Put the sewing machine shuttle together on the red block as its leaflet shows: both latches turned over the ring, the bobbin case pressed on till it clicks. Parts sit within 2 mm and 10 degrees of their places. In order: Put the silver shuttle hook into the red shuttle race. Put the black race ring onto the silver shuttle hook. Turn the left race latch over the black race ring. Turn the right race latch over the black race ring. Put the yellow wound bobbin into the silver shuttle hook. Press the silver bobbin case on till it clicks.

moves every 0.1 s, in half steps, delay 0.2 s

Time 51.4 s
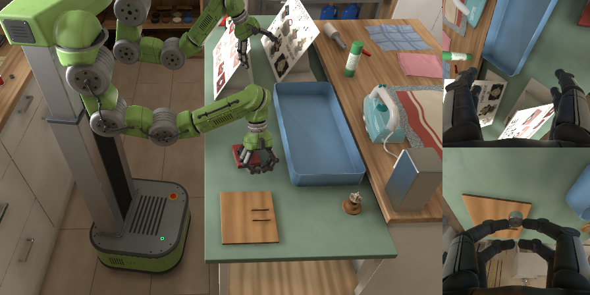C546 R534730446512591461596500529018t518483631i518517631m482511629r482489629e453697463 L538684555550587499422545456126t518574647i518426647m482426647r482574647e455686557

R489496545502426502500t500506497i500491496m500496499r500504499
R489498545502426500500i500490495m500496498r500504498
R489500545502426500500
R489498545500426500500i500491496m500499500
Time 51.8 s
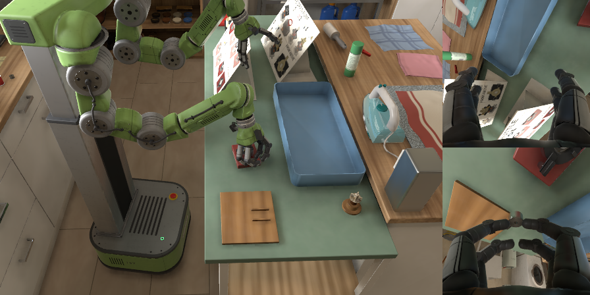C546 R532730456529592473567500574018t518483631i518517631m482510628r482490629e443702464 L538684555550587499422545456126t518574647i518426647m482426647r482574647e455686557

R491498545500426502500t500505497i500492496m500501500r500499500
R491498545502426502500i500493497m500502501r500498501
R491498545502426502500t500504497r500497501
R491498543500426500500t500504498i500494497m500502501
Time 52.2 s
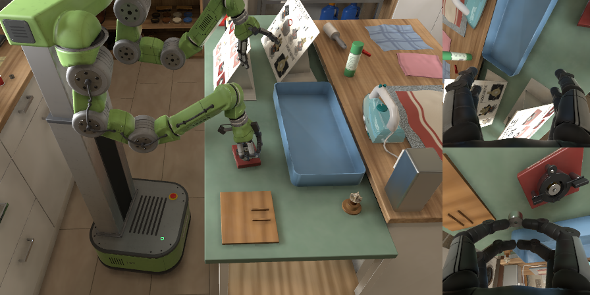C546 R531730466538592492519501598018t518483631i518516631m482508628r482492628e437704463 L538684555550587499422545456126t518574647i518426647m482426647r482574647e455687557

R493498544500426500500m500502501r500498501
R493498546502424502500m500501501
R493498546500424502500i500493497r500501500
R493498544500428500500t500505497i500492496m500499499
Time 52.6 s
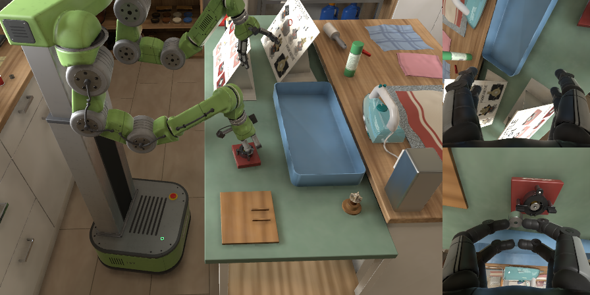C546 R530729476536592513466501594018t518483631i518517631m482510628r482489629e437703462 L538684555550587499422545456126t518574647i518426647m482426647r482574647e455687557

R494498538500440500500
R495498528500454500500
R496500516500474500500m500499500
R495504506500490500500
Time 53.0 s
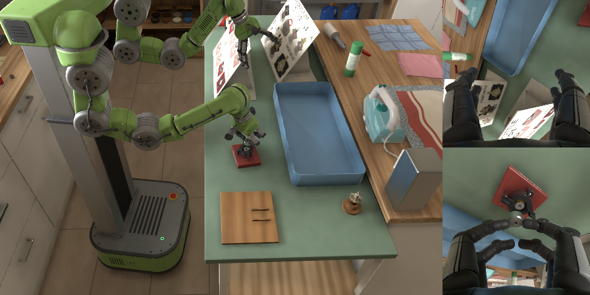C546 R528729486525593528424500565018t518483631i518516631m482510628r482490629e442700462 L539684555550587499422545456126t518574647i518426647m482426647r482574647e455687557

R496504502i500493497m500500501
Rt500504498i500494497m500502501r500498500e496478498
hold
Re498482498
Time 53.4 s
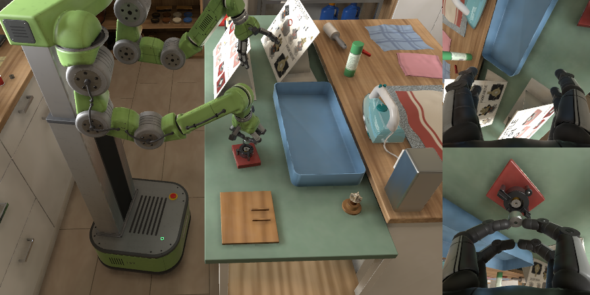C546 R528730488521593531417500556018t518483631i518516631m482509628r482490629e443699462 L538684555550587499422545456126t518574647i518426647m482426647r482574647e455687557

Re500488498
hold
Re500486498
Re500486498
Re500486498
Re500486498
Re500486498
Re500486498
R498500500
R498510500
R496520500
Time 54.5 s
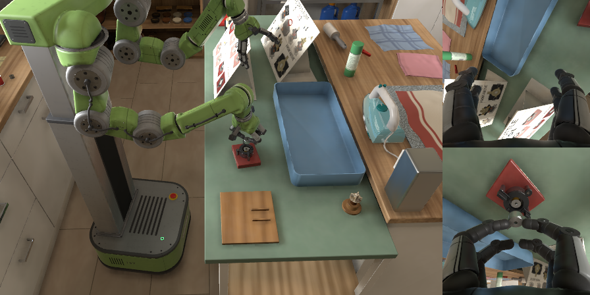C546 R528730488521593531417500556018t518483631i518516631m482511629r482488629e442698462 L538684555550587499422545456126t518574647i518426647m482426647r482574647e455687557

R496530500
R496534500
R498530500
R498522500
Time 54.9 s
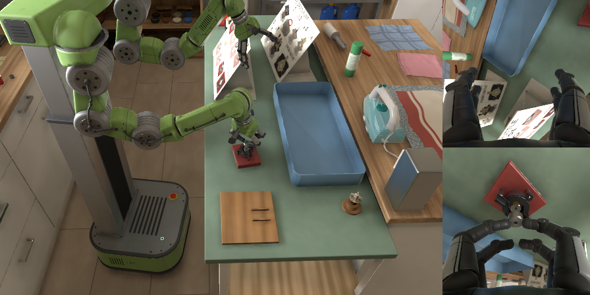C546 R528735488521593531417500556018t518483631i518516631m482511629r482488629e441700462 L538684555550587499422545456126t518574647i518426647m482426647r482574647e455687557

R498512500
R498506500500500498500
R498504500
R498504500
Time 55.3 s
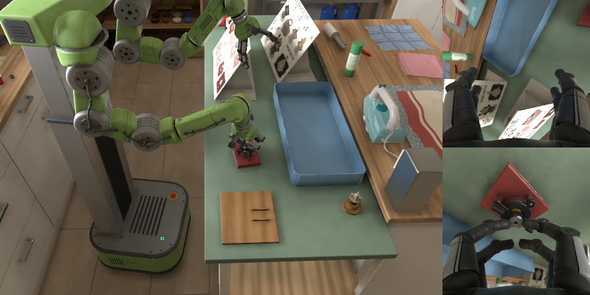C546 R528739488521593531417500556018t518483631i518516631m482511629r482488629e440702462 L538684555550587499422545456126t518574647i518426647m482426647r482574647e455687557

R498504500
hold
R498502500
hold
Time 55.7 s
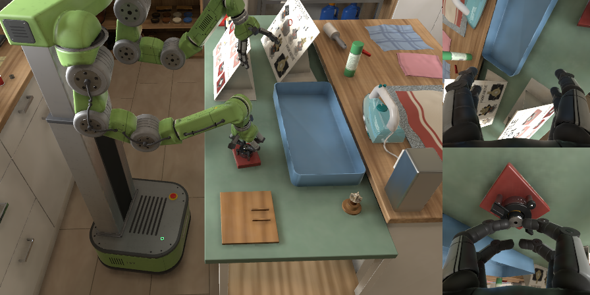C546 R528741488521593531417501556018t518483631i518516631m482511629r482488629e440702462 L538684555550587499422545456126t518574647i518426647m482426647r482574647e455687557

R498502500
hold
R498502498
R498502500
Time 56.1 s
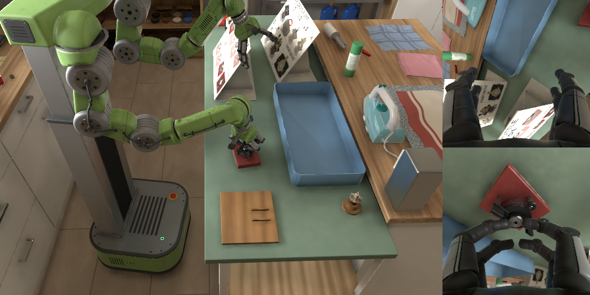C546 R528741488521593531417501556018t518483631i518516631m482511629r482488629e440702462 L538684555550587499422545456126t518574647i518426647m482426647r482574647e455687557

R498504500
hold
hold
R498500500
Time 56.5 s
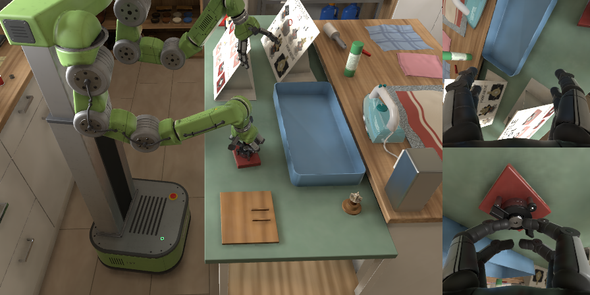C546 R528742488521593531417501556018t518483631i518516631m482511629r482488629e440703462 L538684555550587499422545456126t518574647i518426647m482426647r482574647e455687557

hold
hold
R498502500
R498506500
R498508500
